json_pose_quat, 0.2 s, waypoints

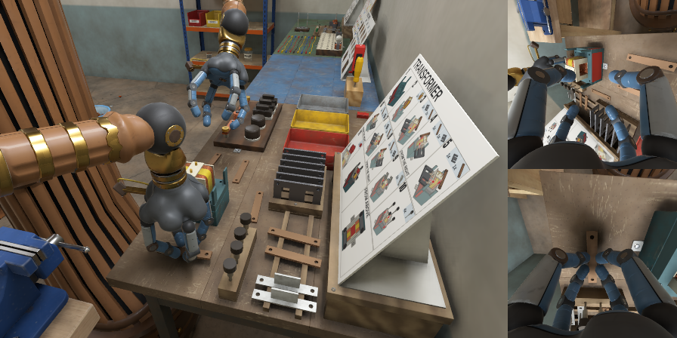R 507 -216 36, 0 0 -100, 60 80 0, 20, tips 0 -19 178, 20 2 178, 2 20 178, -20 -2 178. L 447 103 185, 6 -71 -71, -75 44 -50, 90, tips 0 55 179, 55 0 179, 0 -55 179, -55 0 179. Base. Camera 788 -573 542, -27 77 -58, 95 32 0
{"right": {"position": [0.507, -0.216, 0.036], "rotation": [0.001, 0.318, 0.948, -0.001], "gripper": 0.020, "thumb": [0.000, -0.019, 0.178], "index": [0.020, 0.002, 0.178], "middle": [0.002, 0.020, 0.178], "ring": [-0.020, -0.002, 0.178]}, "left": {"position": [0.447, 0.103, 0.185], "rotation": [0.130, 0.390, -0.837, 0.360], "gripper": 0.090, "thumb": [0.000, 0.055, 0.179], "index": [0.055, 0.000, 0.179], "middle": [0.000, -0.055, 0.179], "ring": [-0.055, 0.000, 0.179]}, "base": [0.000, 0.000, 0.000]}

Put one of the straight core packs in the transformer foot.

{"right": {"position": [0.506, -0.215, 0.041], "rotation": [-0.001, 0.320, 0.948, 0.004], "gripper": 0.005, "thumb": [0.000, -0.016, 0.176], "index": [0.016, 0.000, 0.176], "middle": [0.000, 0.016, 0.176], "ring": [-0.014, 0.000, 0.176]}, "left": {"position": [0.447, 0.104, 0.185], "rotation": [0.131, 0.388, -0.840, 0.355], "thumb": [0.000, 0.054, 0.179], "middle": [0.000, -0.055, 0.178], "ring": [-0.054, 0.000, 0.179]}}
